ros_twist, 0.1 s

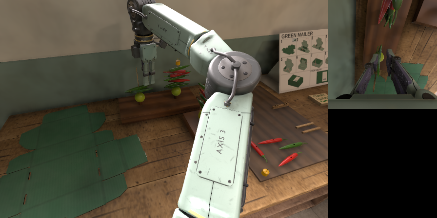R 801 164 1027, 0 0 -100, -80 -60 0, 21. Base. Camera 241 13 1356, 75 11 -65, 15 -99 0

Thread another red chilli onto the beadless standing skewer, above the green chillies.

twist: {linear: {x: -0.221, y: -0.142, z: 0.015}, angular: {x: 0.00, y: 0.00, z: 0.00}}
gripper: {position: 0.021}
cmd_vel: {linear: {x: 0.000, y: 0.000}, angular: {z: 0.00}}
